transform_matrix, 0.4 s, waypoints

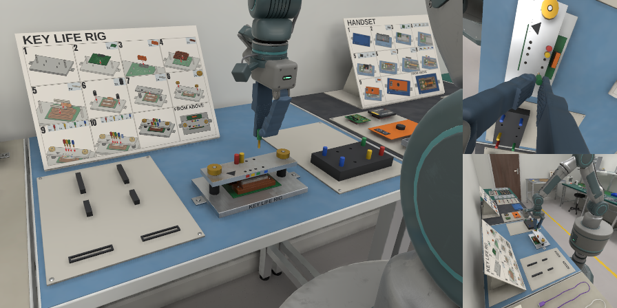R 546 52 111, 2 1 -100, 93 36 2, 9. Base. Camera -105 198 396, 88 -11 -45, -12 -99 2
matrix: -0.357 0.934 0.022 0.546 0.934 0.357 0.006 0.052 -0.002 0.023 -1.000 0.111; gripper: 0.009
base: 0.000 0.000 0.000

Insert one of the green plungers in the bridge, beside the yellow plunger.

matrix: -0.358 0.933 0.028 0.543 0.934 0.358 0.014 0.076 0.003 0.031 -1.000 0.089; gripper: 0.007
